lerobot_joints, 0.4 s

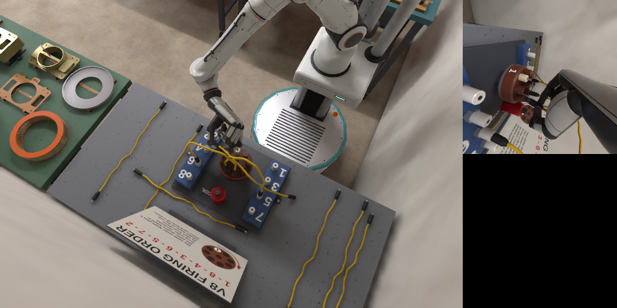R joints 42 37 101 -80 -91 -1, 661 -199 174, 87 16 -46, -17 98 1, 1, tips 30 49 154, 26 79 157, 9 64 88, -15 61 79, -31 60 72. Torso joints 564. Base. Camera 977 26 1129, -32 -18 -93, -48 88 -1
{"j1.pos": 42.0, "j2.pos": 37.0, "j3.pos": 100.5, "j4.pos": -79.8, "j5.pos": -90.5, "j6.pos": -1.4, "grip.pos": 1, "thumb_x.pos": 29.6, "thumb_y.pos": 49.0, "thumb_z.pos": 153.7, "index_x.pos": 25.8, "index_y.pos": 78.7, "index_z.pos": 157.3, "middle_x.pos": 9.3, "middle_y.pos": 64.0, "middle_z.pos": 88.5, "ring_x.pos": -14.7, "ring_y.pos": 61.1, "ring_z.pos": 79.1, "little_x.pos": -31.4, "little_y.pos": 59.6, "little_z.pos": 71.6, "t1.pos": 564.0, "forward.pos": 0.0, "left.pos": 0.0, "turn_left.pos": 0.0}

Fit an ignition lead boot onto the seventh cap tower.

{"j1.pos": 41.2, "j2.pos": 37.5, "j3.pos": 100.1, "j4.pos": -80.2, "j5.pos": -88.9, "j6.pos": -1.9, "grip.pos": 0, "thumb_x.pos": 28.1, "thumb_y.pos": 60.0, "thumb_z.pos": 149.8, "index_x.pos": 27.8, "index_y.pos": 66.8, "index_z.pos": 150.4, "middle_x.pos": 9.3, "middle_y.pos": 64.0, "middle_z.pos": 88.5, "ring_x.pos": -15.0, "ring_y.pos": 61.6, "ring_z.pos": 78.9, "little_x.pos": -30.5, "little_y.pos": 59.1, "little_z.pos": 72.3, "t1.pos": 564.1, "forward.pos": -0.1, "left.pos": 0.1, "turn_left.pos": 0.0}
